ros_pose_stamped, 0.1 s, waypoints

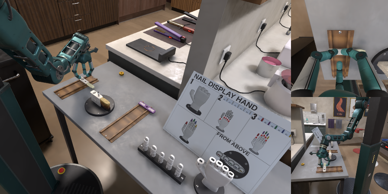R 51 480 55, 0 -1 -100, 48 -88 0, 26, tips 0 -14 152, 12 7 152, -32 18 152. Base. Camera 495 -368 701, -8 75 -66, 98 17 8
pose: {position: {x: 0.0511, y: 0.4800, z: 0.0550}, orientation: {x: 0.969, y: 0.249, z: -0.001, w: 0.003}}
gripper: {position: 0.0263}
thumb: {thumb_x: 0.0000, thumb_y: -0.0138, thumb_z: 0.1523}
index: {index_x: 0.0118, index_y: 0.0068, index_z: 0.1524}
middle: {middle_x: -0.0319, middle_y: 0.0184, middle_z: 0.1523}
base: {forward: 0.0000, left: 0.0000, turn_left: 0.000}

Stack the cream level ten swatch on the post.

pose: {position: {x: 0.0511, y: 0.4800, z: 0.0210}, orientation: {x: 0.969, y: 0.249, z: 0.000, w: -0.002}}
gripper: {position: 0.0272}
thumb: {thumb_x: 0.0000, thumb_y: -0.0140, thumb_z: 0.1517}
index: {index_x: 0.0117, index_y: 0.0063, index_z: 0.1522}
middle: {middle_x: -0.0319, middle_y: 0.0184, middle_z: 0.1522}
base: {forward: 0.0002, left: 0.0000, turn_left: -0.001}
